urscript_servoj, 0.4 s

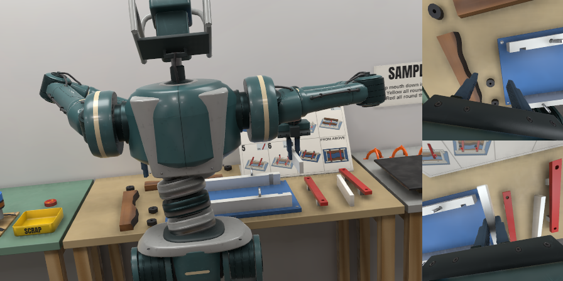R joints 106 82 -114 123 -92 82 40, 350 -355 1028, 0 0 -100, 0 -100 0, 13. L joints 110 36 -120 127 -87 66 64, 336 122 1016, 0 0 -100, -38 -92 1, 63. Torso joints 492. Base. Camera -1257 -45 1550, 96 -2 -26, -4 -99 -9
servoj([1.8555, 1.4320, -1.9883, 2.1451, -1.6104, 1.4351, 0.7045]) # right
rq_move(225) # right
servoj([1.9115, 0.6229, -2.0967, 2.2122, -1.5268, 1.1477, 1.1156]) # left
rq_move(108) # left
set_torso([0.492])
set_base([0.000, 0.000, 0.0000])

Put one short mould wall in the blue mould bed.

servoj([1.8194, 1.1150, -1.9739, 2.2796, -1.5968, 1.3598, 1.1418]) # right
rq_move(255) # right
servoj([1.9219, 0.9729, -2.1909, 2.3387, -1.6456, 1.1995, 1.3356]) # left
set_base([0.000, 0.000, -0.0002])
